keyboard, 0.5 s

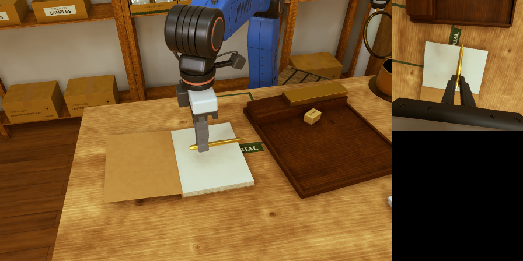R -9 516 553, 1 100 1, 19 1 -98, 13. Camera 587, -3 65 76, 100 4 0

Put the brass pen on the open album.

> a11 f31 s4 e1 z22
